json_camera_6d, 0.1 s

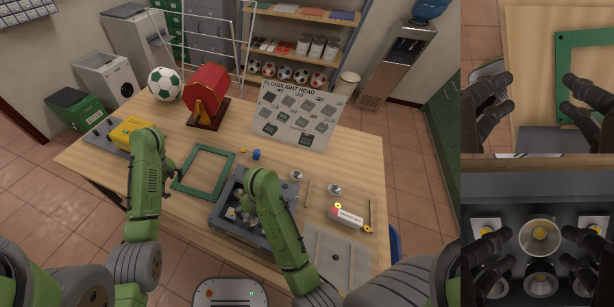R 82 234 692, 0 62 78, -92 -32 25, 53, tips 19 -35 146, 18 35 146, -18 34 146, -18 -35 146. L -235 123 727, 0 62 78, 42 -71 56, 54, tips 19 35 146, 18 -35 147, -18 -35 146, -18 36 146. Base. Head 0 52. Camera 793, 0 -62 -78
{"right": {"position": [0.082, 0.234, 0.692], "rotation": [-0.403, 0.718, -0.568, -0.915, -0.318, 0.248], "gripper": 0.053, "thumb": [0.019, -0.035, 0.146], "index": [0.018, 0.035, 0.146], "middle": [-0.018, 0.034, 0.146], "ring": [-0.018, -0.035, 0.146]}, "left": {"position": [-0.235, 0.123, 0.727], "rotation": [-0.908, -0.327, 0.262, 0.419, -0.711, 0.565], "gripper": 0.054, "thumb": [0.019, 0.035, 0.146], "index": [0.018, -0.035, 0.147], "middle": [-0.018, -0.035, 0.146], "ring": [-0.018, 0.036, 0.146]}, "base": [0.000, 0.000, 0.000], "head": [0.002, 0.901]}

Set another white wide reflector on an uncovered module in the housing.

{"right": {"position": [0.111, 0.211, 0.683], "rotation": [-0.326, 0.741, -0.587, -0.945, -0.257, 0.201], "gripper": 0.053, "thumb": [0.019, -0.035, 0.146], "index": [0.018, 0.035, 0.147], "middle": [-0.018, 0.035, 0.147], "ring": [-0.018, -0.035, 0.146]}, "left": {"position": [-0.234, 0.123, 0.727], "rotation": [-0.908, -0.328, 0.261, 0.419, -0.712, 0.563], "gripper": 0.054, "thumb": [0.019, 0.035, 0.146], "index": [0.018, -0.035, 0.147], "middle": [-0.018, -0.035, 0.146], "ring": [-0.018, 0.036, 0.146]}, "base": [0.000, 0.000, 0.000], "head": [0.002, 0.901]}
